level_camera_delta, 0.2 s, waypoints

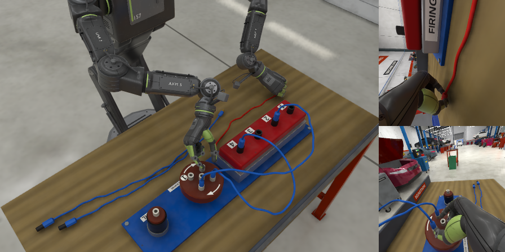R 59 841 588, 39 71 -59, -83 -1 -56, 16, tips 15 25 124, 15 69 126, 6 43 74, -10 40 66, -22 39 60. L 394 990 1054, 59 71 38, -54 0 84, 4, tips 15 -34 124, 16 -60 125, 7 -45 63, -10 -43 56, -22 -42 51. Base. Camera 1004, 0 76 66, 100 0 0

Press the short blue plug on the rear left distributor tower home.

R506509493500499501499t500500500i500499500m500500500r500500500l500500500 L500500500500500500496t501491498i501508498m500500500r500501500l501500500 B500500500
